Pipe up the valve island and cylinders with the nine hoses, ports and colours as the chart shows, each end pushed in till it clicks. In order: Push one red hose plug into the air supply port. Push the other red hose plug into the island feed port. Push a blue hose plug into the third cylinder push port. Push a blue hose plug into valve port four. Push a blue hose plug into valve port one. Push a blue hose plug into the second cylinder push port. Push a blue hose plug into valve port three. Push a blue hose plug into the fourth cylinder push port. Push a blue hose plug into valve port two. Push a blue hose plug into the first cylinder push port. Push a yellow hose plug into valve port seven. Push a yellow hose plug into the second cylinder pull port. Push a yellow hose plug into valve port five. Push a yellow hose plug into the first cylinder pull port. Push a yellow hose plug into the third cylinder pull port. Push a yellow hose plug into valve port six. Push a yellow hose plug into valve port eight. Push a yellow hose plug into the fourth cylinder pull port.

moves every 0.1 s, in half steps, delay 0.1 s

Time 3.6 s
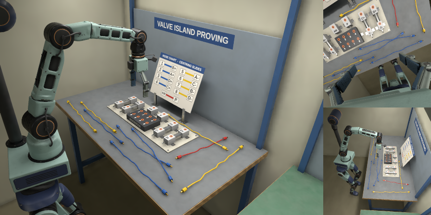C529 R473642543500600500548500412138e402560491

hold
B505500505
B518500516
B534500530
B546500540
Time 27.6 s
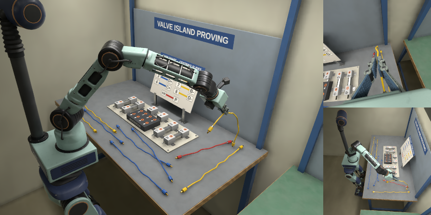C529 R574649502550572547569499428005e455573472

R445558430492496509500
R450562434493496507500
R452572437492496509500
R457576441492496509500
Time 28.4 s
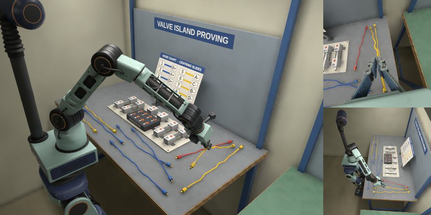C529 R553680476538583541573500432005e453574461

R471594461490500507500
R474598466492500509500e534532491
R480598472492500509500e538538492
R484596479490500507500
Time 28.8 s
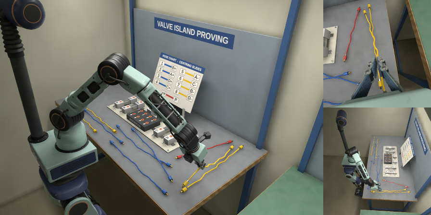C529 R547701467533587536573500432005e459580457

R490578487493500504500
R496558496496500501500
R499538499497502503500
R501520499
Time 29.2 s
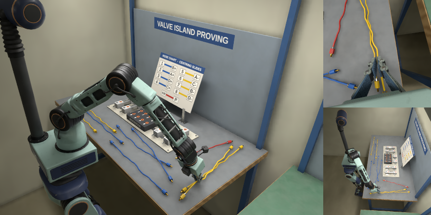C529 R545717465530589533573500432005e465588454

R500508500
hold
hold
hold
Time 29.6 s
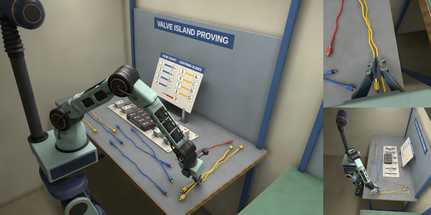C529 R545719465530590532573500431005e467590454

hold
R500500500500500500525
hold
hold
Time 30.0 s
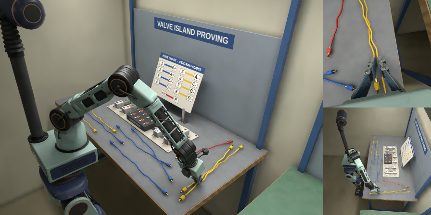C529 R545719465530590532573500431011e467590454

hold
hold
hold
R501496501500498500500
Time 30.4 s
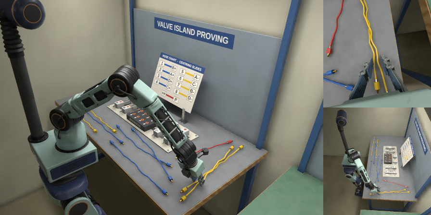C529 R545719465530590532573500431030e467590454

R506484508497494500500
R513470518494488503500
R522460532490478507500
R527458541487470510500
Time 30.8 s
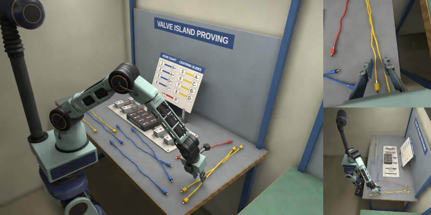C529 R547715468526591532577500437030e467589457

R530464543487468510500
R527474541486468509500
R526482539485466507500
R527484541486466506500
